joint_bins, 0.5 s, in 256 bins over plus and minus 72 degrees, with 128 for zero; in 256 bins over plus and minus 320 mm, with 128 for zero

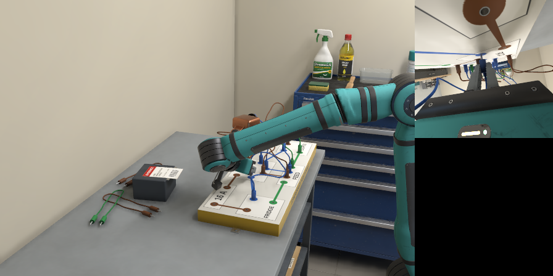R joints 9 4 110 -49 102 127, 540 -241 74, -56 -66 -51, 76 -65 0, 12. Base. Camera 721 1123 703, -3 -93 -35, -100 4 -1

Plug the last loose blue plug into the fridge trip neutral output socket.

128 129 130 128 126 131 7 128 128 128
